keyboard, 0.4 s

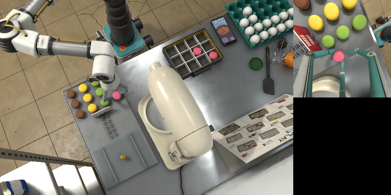R -186 1161 366, 0 100 0, 54 0 84, 43, tips 0 -29 199, 21 12 198, -24 16 199. Base. Camera 1189, -3 96 28, 100 3 0

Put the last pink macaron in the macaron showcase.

> a1 r3 x16 middle 1 -1 0
